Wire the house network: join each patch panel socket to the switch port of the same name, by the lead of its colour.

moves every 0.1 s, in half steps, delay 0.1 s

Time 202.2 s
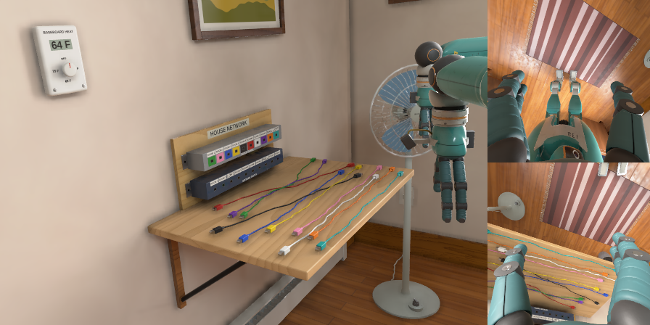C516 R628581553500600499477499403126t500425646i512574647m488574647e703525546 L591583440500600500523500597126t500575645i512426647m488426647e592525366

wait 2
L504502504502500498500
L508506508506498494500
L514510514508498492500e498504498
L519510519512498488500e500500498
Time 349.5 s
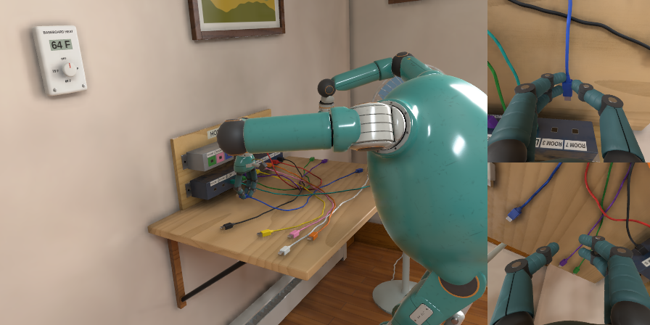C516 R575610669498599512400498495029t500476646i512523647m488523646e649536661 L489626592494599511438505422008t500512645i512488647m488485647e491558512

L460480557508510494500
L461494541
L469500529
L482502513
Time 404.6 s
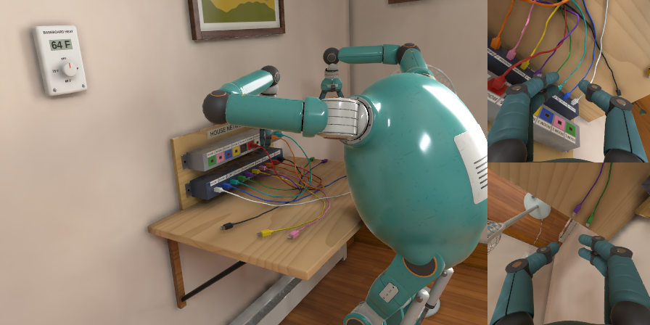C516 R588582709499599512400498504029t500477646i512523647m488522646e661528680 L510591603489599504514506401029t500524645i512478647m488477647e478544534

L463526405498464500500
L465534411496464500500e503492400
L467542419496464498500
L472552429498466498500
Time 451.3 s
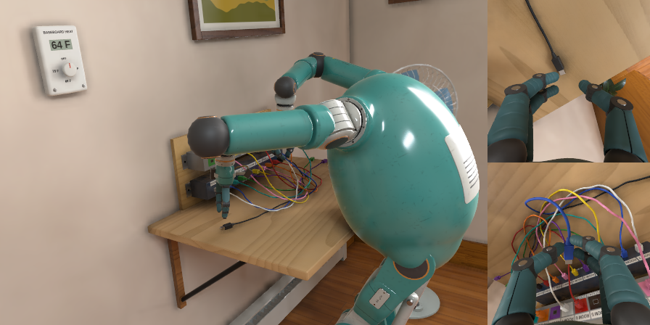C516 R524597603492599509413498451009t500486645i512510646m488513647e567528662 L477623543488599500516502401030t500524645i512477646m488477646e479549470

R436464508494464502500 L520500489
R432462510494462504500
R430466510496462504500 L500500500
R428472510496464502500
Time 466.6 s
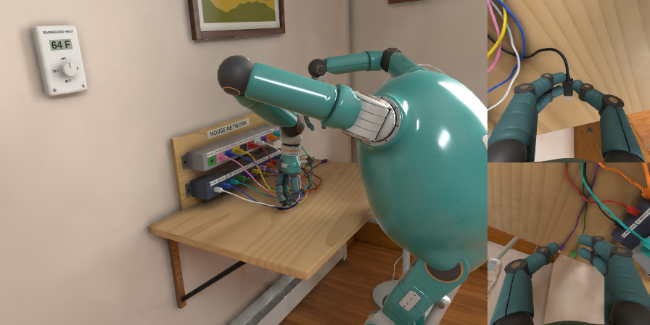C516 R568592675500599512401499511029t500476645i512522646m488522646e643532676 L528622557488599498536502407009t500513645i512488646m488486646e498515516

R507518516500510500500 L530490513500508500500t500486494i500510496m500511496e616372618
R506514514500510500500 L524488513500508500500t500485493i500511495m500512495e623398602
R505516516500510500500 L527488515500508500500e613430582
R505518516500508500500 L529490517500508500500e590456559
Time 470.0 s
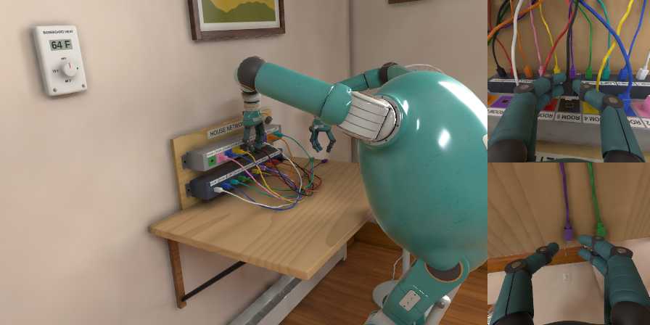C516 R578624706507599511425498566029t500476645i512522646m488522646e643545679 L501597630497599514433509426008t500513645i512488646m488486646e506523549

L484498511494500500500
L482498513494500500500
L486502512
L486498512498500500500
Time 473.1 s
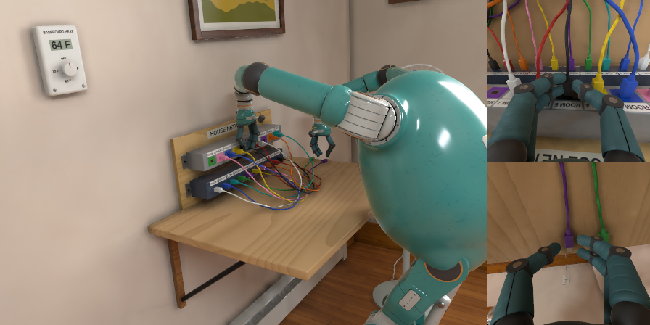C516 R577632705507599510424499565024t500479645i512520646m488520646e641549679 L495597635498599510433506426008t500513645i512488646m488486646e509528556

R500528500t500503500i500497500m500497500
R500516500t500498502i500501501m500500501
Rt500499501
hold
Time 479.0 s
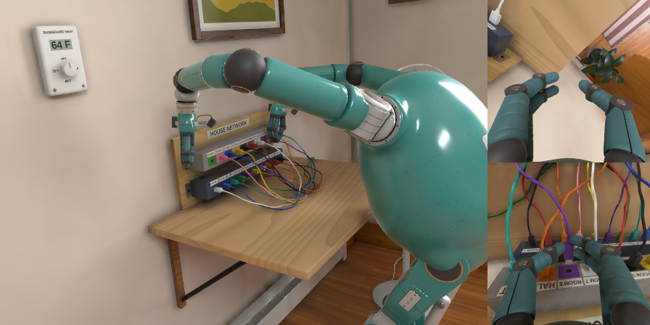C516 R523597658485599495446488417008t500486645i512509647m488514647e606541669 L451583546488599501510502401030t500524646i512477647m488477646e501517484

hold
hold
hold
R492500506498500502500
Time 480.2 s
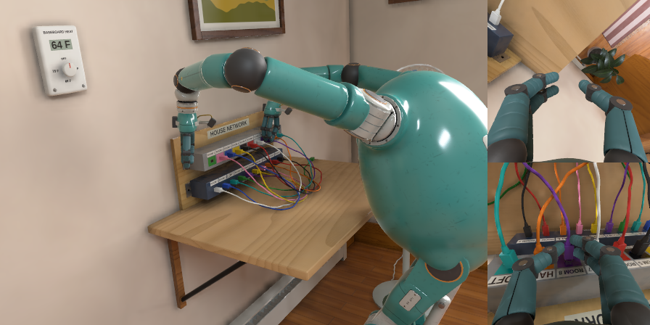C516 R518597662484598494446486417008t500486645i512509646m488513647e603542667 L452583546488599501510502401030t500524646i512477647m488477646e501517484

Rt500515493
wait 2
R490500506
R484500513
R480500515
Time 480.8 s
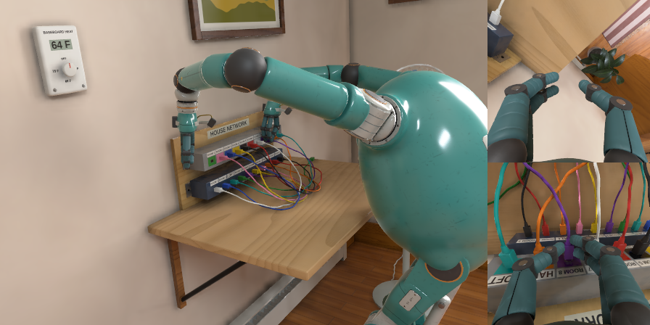C516 R518597662484599493446486417008t500486645i512510646m488513647e602542666 L452583546487599501510502401030t500524646i512477647m488477646e501517484

R479500517
R482500513
hold
hold
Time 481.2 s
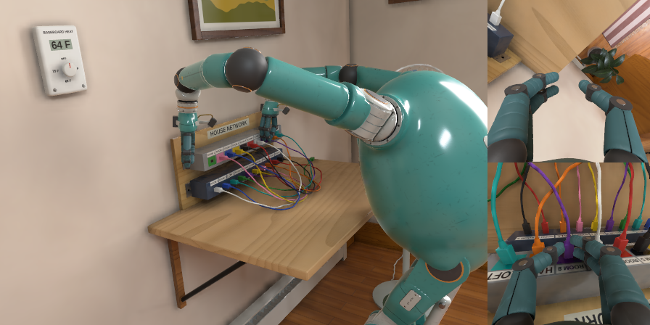C516 R516597663485599493446486417008t500486645i512510646m488513647e600542665 L452583545487599501510502401030t500524646i512477647m488477646e501517484

R490500508
R494500504
R498500500
R502500498
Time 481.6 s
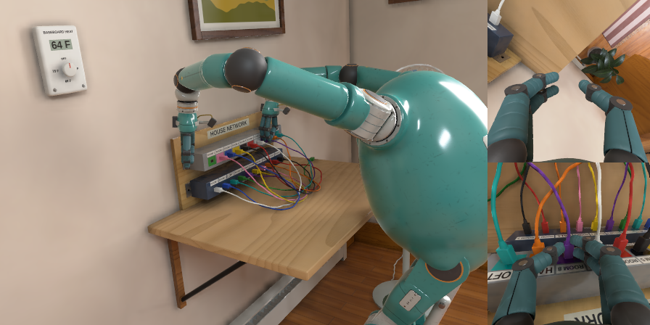C516 R516597663484598494446486417008t500486645i512509646m488513647e601542666 L452583546488599501510502401030t500524646i512477647m488477646e501517484

hold
hold
Rt500510496i500491497m500490496
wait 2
Rt500509497i500493497m500492497
Rt500502498i500501498m500499498
Rt500494500i500510500m500506499
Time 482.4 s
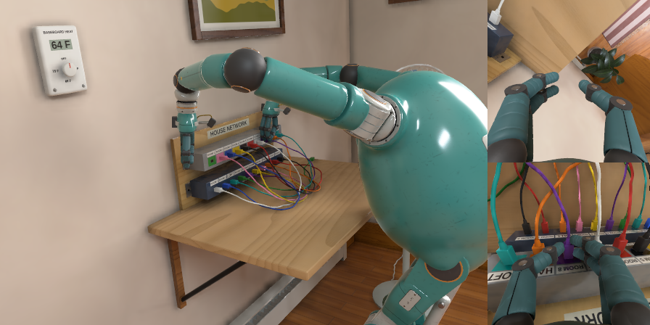C516 R517597663483598494446486417009t500485645i512510646m488514647e602542666 L452583546488599501510502401030t500524646i512477647m488477646e501517484

Rt500491500i500513500m500509499
Rt500491501i500512501m500509500
Rt500495501i500506501m500505501
Ri500502500
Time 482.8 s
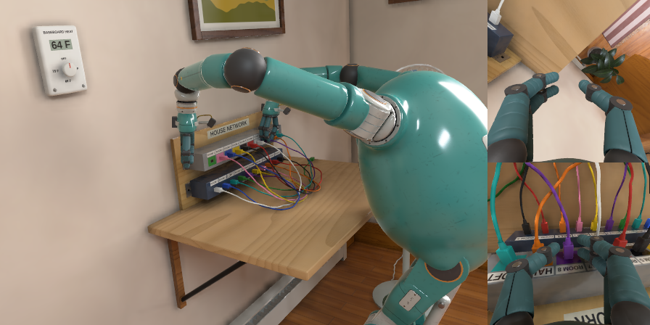C516 R517597662483598494446486417029t500476646i512522647m488523647e602542666 L452583546488599501510502401030t500524646i512477647m488477646e501517484

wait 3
R506488500
R516466497
R536456495500508500500
R562466490502522498500
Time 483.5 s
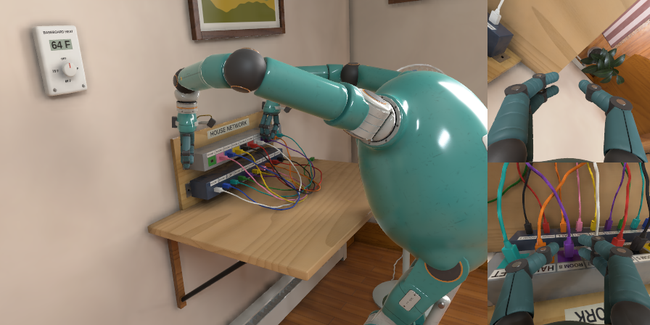C516 R519592662483598494446486417029t500476646i512522646m488523647e606539668 L451583546488599501510502401030t500524646i512477647m488477646e501517484

R576480499502532498500e571472528
R575488520502538498500e569476524
R567494542502540496500e565488520
R560496560502538496500e555490514
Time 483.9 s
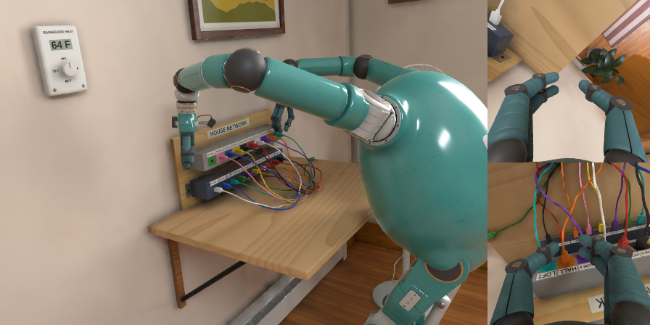C516 R534588665484599500427488433029t500476646i512522646m488523647e620534673 L452583546488599501510502401030t500524646i512477647m488477646e501517484

R554496570500538496500
R553496574502538498500 L500500500
R551506574502540496500
R546512570502538496500
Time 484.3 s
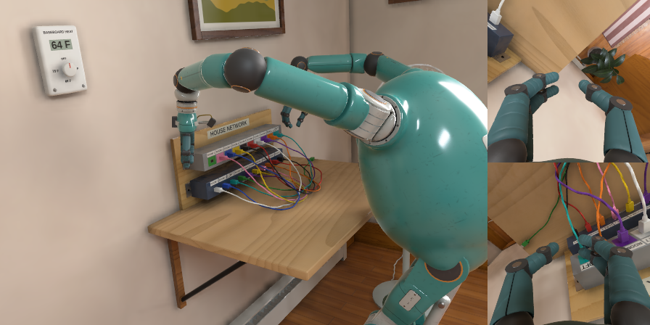C516 R546587680487599506410491457029t500476646i512522646m488523647e630534675 L452583546488599501510502401030t500524646i512477647m488477646e501517484

R542528565502538498500
R538550557502538498500
R530560551502536496500e508518506
R524562549500536496500e500518504
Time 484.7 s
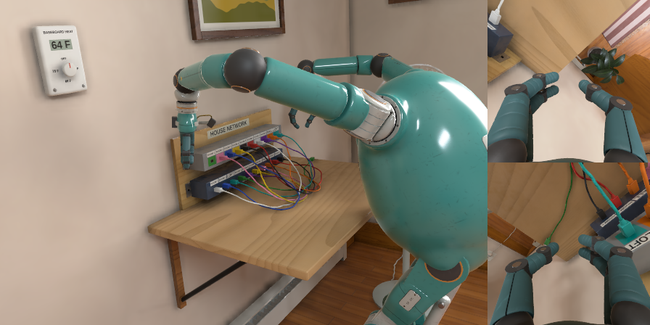C516 R555595694491599510402493484029t500476646i512522646m488523647e635537677 L452583546488599501510502401030t500524646i512477647m488477646e501517484

R520558549500534498500e498520504
R522558547500532498500e496524504
R522560545500530496500e494524502
R518554545502530498500
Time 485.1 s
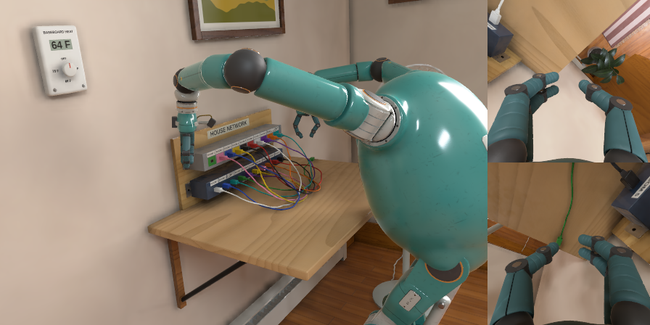C516 R560608704497599511401496509029t500476646i512522646m488523647e634542678 L452583546488599501510502401030t500524646i512477647m488477646e501517484

R518558545502532498500
R520556545500532496500
R517548539500526498500
R513538532500520498500
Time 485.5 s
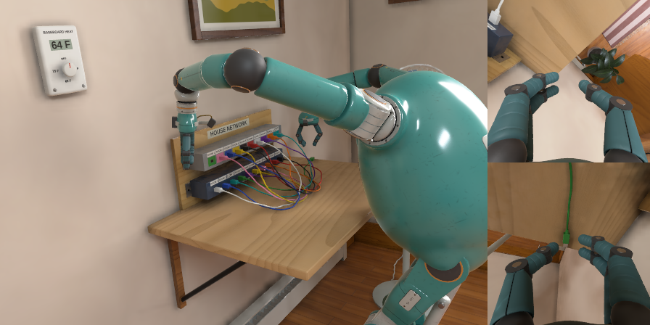C516 R564620714502599512405498532029t500476646i512522646m488523647e631548678 L451583546488599501510502401030t500524646i512477647m488477646e501517484

R507524520500514498500
R502510508
hold
hold
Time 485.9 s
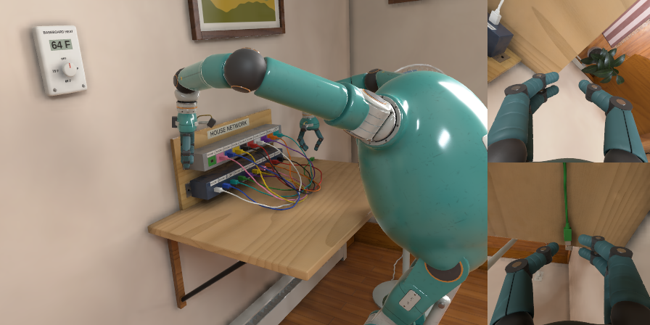C516 R566625717504599511408499540029t500476646i512522646m488523647e629550678 L451583546488599501510502401030t500524646i512477647m488477646e501517484

hold
R500500500
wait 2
R500518496500502500500t500502499i500499500m500498499
R500536494t500508498i500495499m500494499
R498544494500502500500t500502500i500499500m500498500
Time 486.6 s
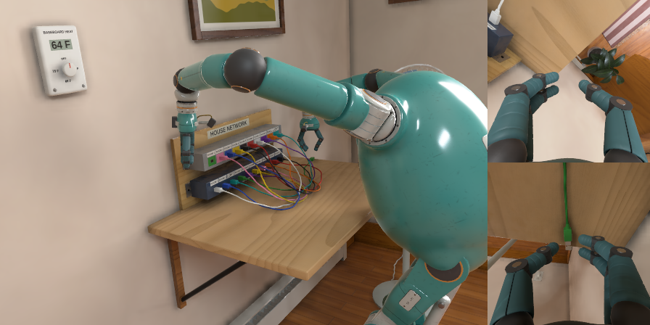C516 R566627717504599511409499541028t500477645i512522646m488522647e629552678 L452583546488599501510502401030t500524646i512477647m488477646e501517484

R498542496t500507498i500495499m500495499
R500538496t500499501i500499501m500500501
R500530498t500504499i500497499m500496499
R500516500t500497501i500501500m500501500
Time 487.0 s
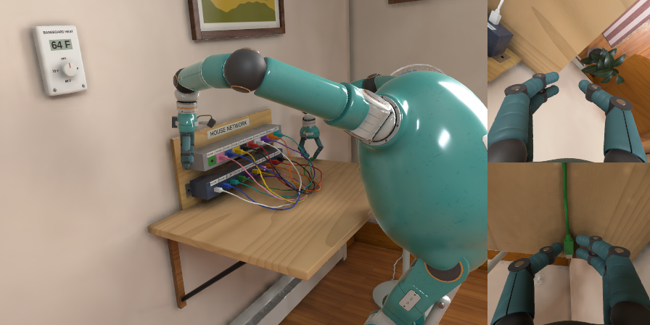C516 R566636716504599511409499541019t500482645i512518646m488518646e628556677 L451583546488599501510502401030t500524646i512477647m488477646e501517484

Ri500501500m500501500
hold
R502502500500502500500
Ri500502502
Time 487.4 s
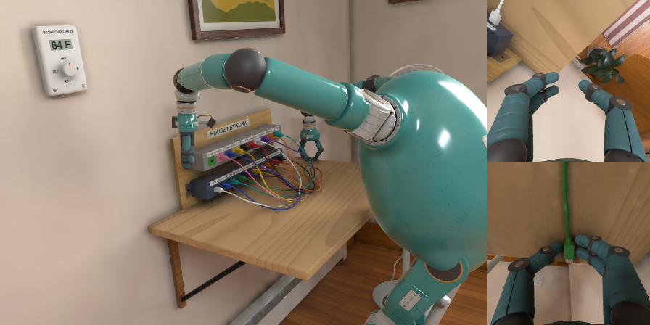C516 R565637716503599511409498541020t500481645i512518646m488519646e628556677 L452583546488599501510502401030t500524646i512477647m488477646e501517484

hold
hold
R502502500t500504500i500496500m500496500
R504502498i500495500
Rt500504500m500495500
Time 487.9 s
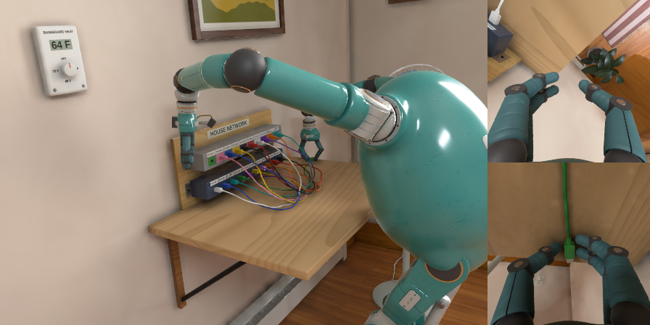C516 R566637716503599511409498542019t500482645i512517647m488517646e628556678 L452583546488599501510502401030t500524646i512477647m488477646e501517484

Rt500504500i500495500m500495500
Rt500504500i500495500m500495500
Rt500499500i500495500m500501500
Rt500499500i500495500m500501500
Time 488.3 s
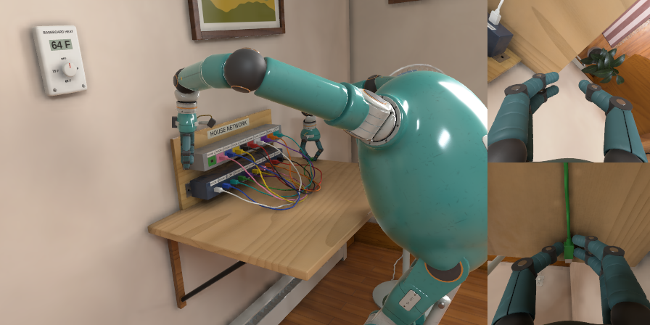C516 R566637716503599511409498542011t500485646i512512647m488514647e629556678 L452583546488599501510502401030t500524646i512477647m488477646e501517484

Rt500501500i500499500m500498500
Rt500509497i500496498m500493498
Rt500515494i500492496m500488496
Rt500517492i500489495m500486494
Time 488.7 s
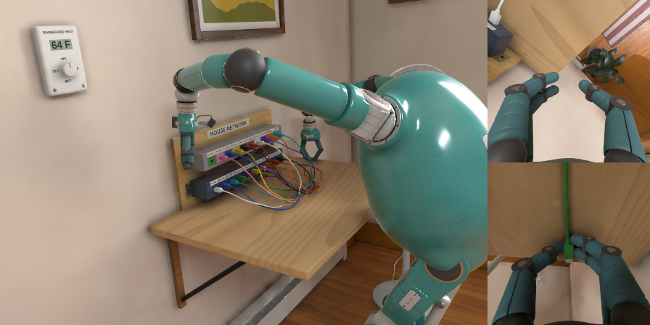C516 R566637716503599511409498542010t500485645i512511646m488514647e629556678 L452583546488599501510502401030t500524646i512477647m488477646e501517484

Rt500516493i500488495
hold
hold
R502478496e506480502
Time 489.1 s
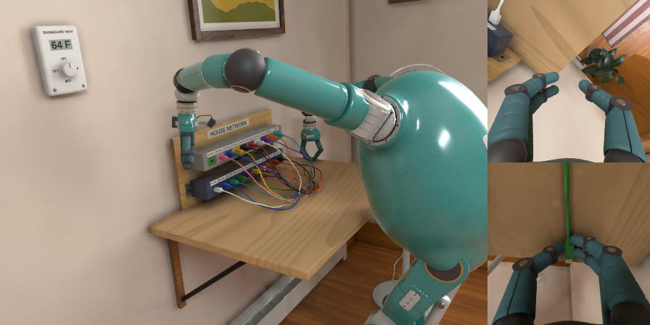C516 R566637716503599511409498542008t500487645i512510646m488514647e629556678 L452583546488599501510502401030t500524646i512477647m488477646e501517484

R506456486
R518454453
R533472419500502500500
R543486403
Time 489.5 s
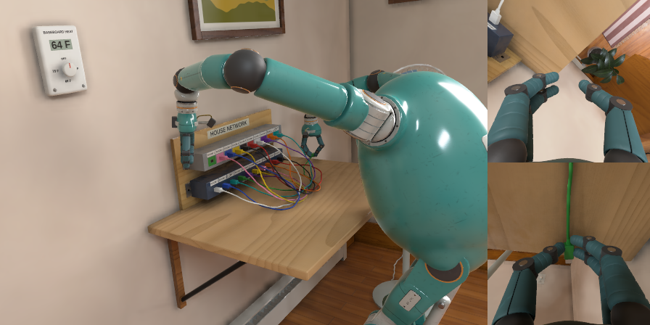C516 R569629709504599512409498542008t500487645i512510646m488514647e637549679 L451583546488599501510502401030t500524646i512477647m488477646e501517484

R543490397500500500500
R538490393498496500500e546472496
R534490391498494500500
R532490391498490500500
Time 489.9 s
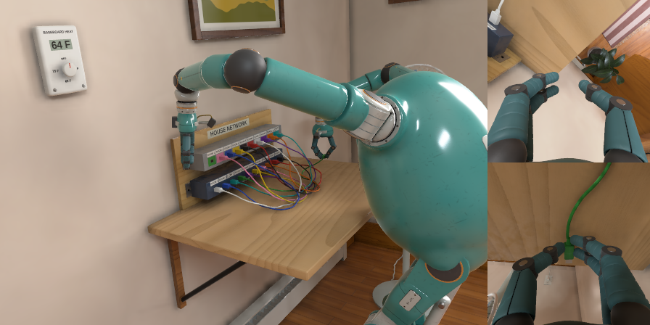C516 R578627686503599512409498541008t500487645i512510646m488513647e648543678 L452583546488599501510502401030t500524646i512477647m488477646e501516484

R530492391498488498500
R528488393500488498500
R526488391500488500500
R518488389498486500500
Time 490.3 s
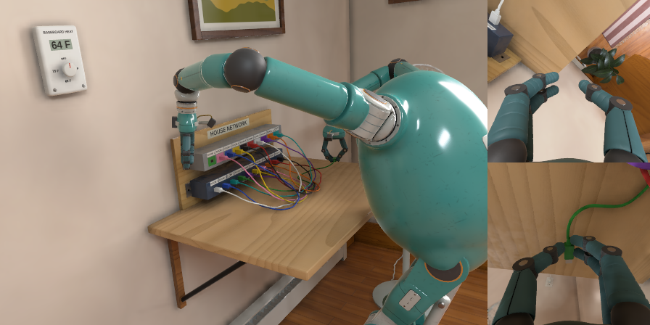C516 R585624663502599513406498533008t500487645i512510646m488513647e651542678 L452583546488599501510502401030t500524646i512477647m488477646e501517484

R508486390498484498500e460494503
R496482390498482498500e434494500
R484480390498480498500
R472476393500478500500
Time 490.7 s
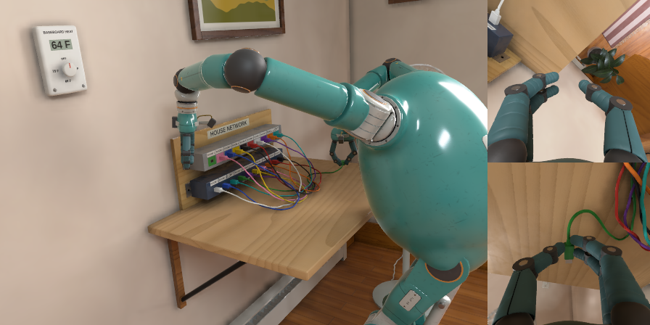C516 R586621639501599513402498521008t500487645i512510646m488513647e638541678 L452583546488599500510502401030t500524646i512477647m488477646e501517484

R464476395500476500500
R457472399498472500500
R447468408498470500500e389484460
R435462418500470500500e396476453
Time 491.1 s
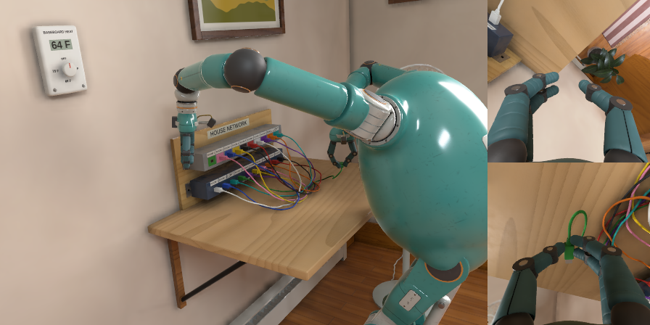C516 R578615616498599512400498502008t500487645i512510646m488513647e613540671 L451583546488599500510502401030t500524646i512477647m488477646e501517484

R428458428500468500500e410476449
R426456436498466500500e426478448
R428456444498468500500
R443466458500476500500
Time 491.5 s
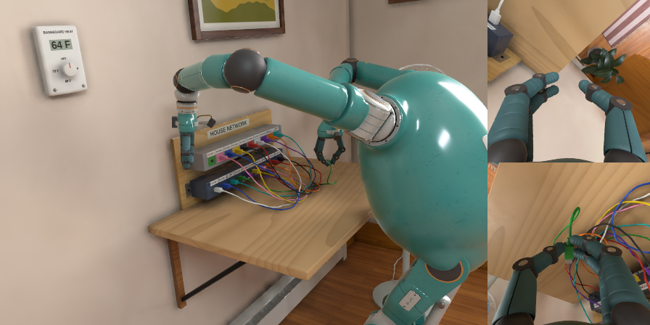C516 R562606601496599512403498478008t500487645i512510646m488514647e595535660 L451583546487599501510502401030t500524646i512477647m488477646e501517484

R461478471500484500500
R480488487500490500500
R494496496
R500500500498500502500
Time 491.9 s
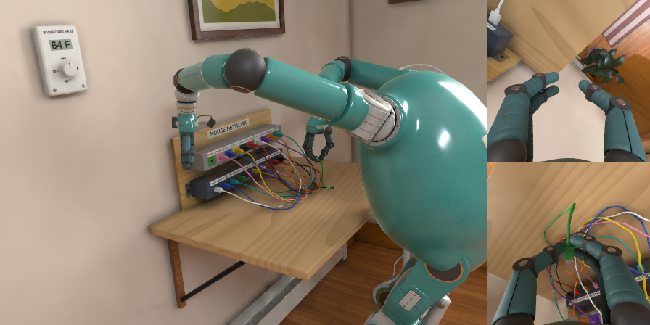C516 R555601596495599511406499467008t500487645i512510646m488514647e591534656 L451583546488599501510502401030t500524646i512477647m488477646e501517484

hold
R500500502
B501501500
B509505504
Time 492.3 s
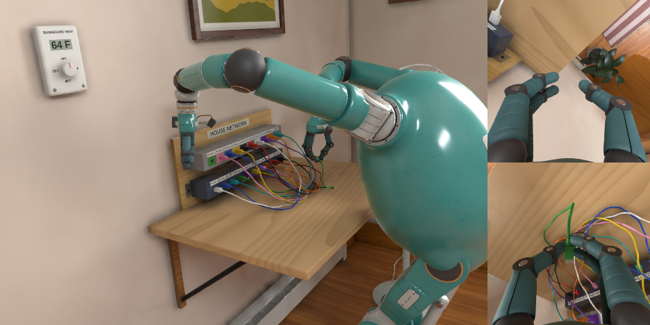C516 R555601596494599511405498467008t500487645i512510646m488514647e591534657 L452583546488599501510502401030t500524646i512477647m488477646e500517484

B522512510
B535518516
B540522518
B536520516
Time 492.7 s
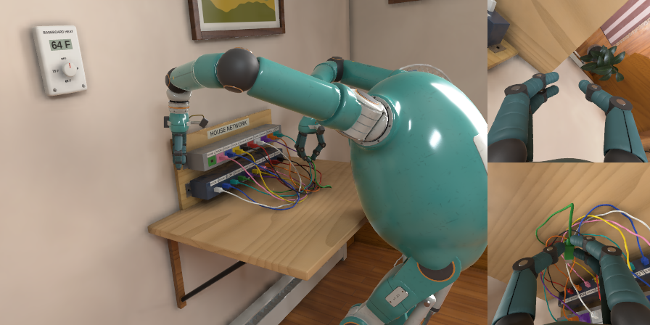C516 R542601596494599510407498464008t500487645i512510646m488514647e573534658 L440583542487599500513502401030t500524646i512477647m488477646e489517482

B524513511
hold
hold
hold
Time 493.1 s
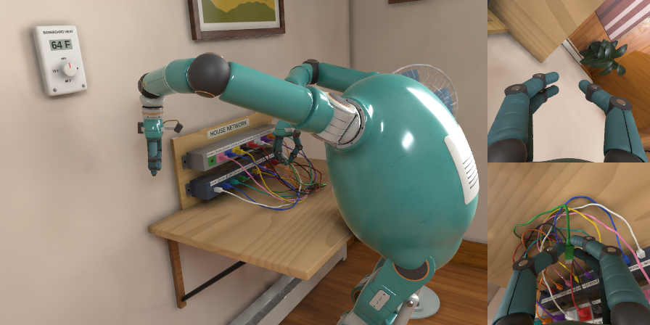C516 R530602596494599510408498462008t500487645i512510646m488514647e563534659 L429583539488599500516502401030t500524646i512477647m488477646e483517481

hold
hold
hold
hold
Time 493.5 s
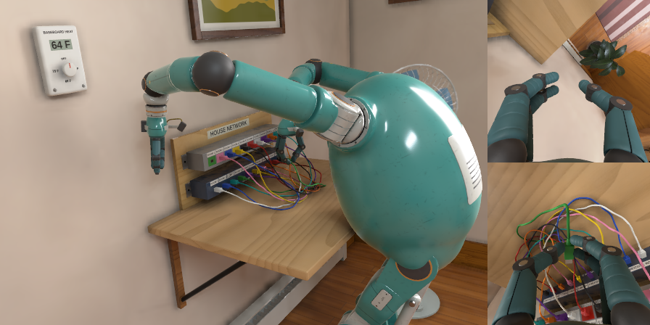C516 R531602596494599510408498462008t500487645i512510646m488514647e564534659 L430583539488599500516502401030t500524646i512477647m488477646e483517481

R489498480500492500500
R475496457500484500500
R460494433500476500500
R451490422500470500500
